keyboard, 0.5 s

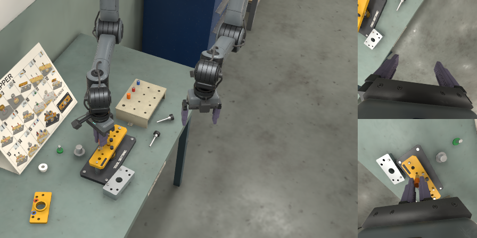R -165 1311 1147, 0 100 0, -72 0 69, 14. L 168 1167 1138, 0 100 0, 99 0 15, 94. Base. Camera 1461, 6 72 70, 100 -8 0

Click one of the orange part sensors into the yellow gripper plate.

R> a4 f20 s20 q6 x14
